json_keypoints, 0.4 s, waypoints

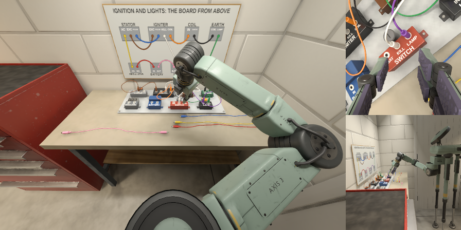R 723 -47 126, 52 -1 -85, -59 -73 -35, 40. Base. Head 0 43. Camera 239 0 446, 73 0 -68, 0 -100 0
{"arm": {"points": [660.5, -46.5, 228.8, 740.8, -25.5, 137.1, 705.5, -69.2, 115.8]}, "base": [0.0, 0.0, 0.000], "head": [0.001, 0.750]}

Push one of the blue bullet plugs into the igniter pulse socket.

{"arm": {"points": [677.5, -59.6, 222.1, 741.4, -45.2, 115.7, 681.2, -75.6, 98.2]}, "base": [0.1, 0.0, 0.000]}
